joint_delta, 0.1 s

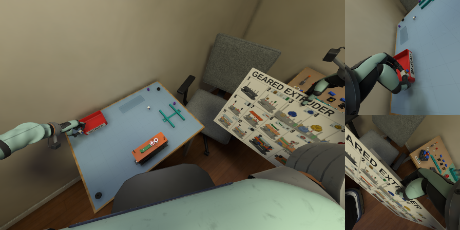R joints 117 134 -114 117 124 -105 92, 253 -518 342, -29 41 -87, 50 -71 -50, 0, tips 13 33 103, 18 42 104, 4 43 104. L joints 37 73 -66 85 111 -25 -31, 464 380 67, 2 1 -100, -79 61 -1, 4, tips 14 -26 90, 15 -49 92, 5 -37 54. Torso joints 303. Base. Head -13 54. Camera 96 -16 678, 51 -13 -85, -22 -98 1

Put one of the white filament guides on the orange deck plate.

R500499501499503498500500t505536476i497479487m500486491 L527523456601394520597496t500494498i501506497m500499498 B500500500 E500499
